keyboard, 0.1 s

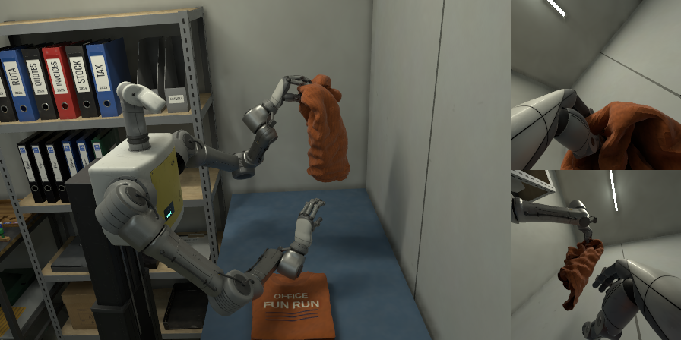R 178 771 1368, 67 -12 73, -8 -99 -9, 64, tips 12 11 134, 25 91 135, 6 92 135, -11 92 131. L 175 337 1513, 98 3 20, -3 100 -1, 5, tips 16 -33 135, 25 -54 136, 8 -55 137, -12 -52 132. Base. Camera 1077, -3 40 92, 100 7 0

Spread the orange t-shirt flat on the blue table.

R> a6 r2 s11 i3 q1 l2 x10 middle 0 -1 0 ring 0 -1 0 L> a3 r13 s8 e1 x5
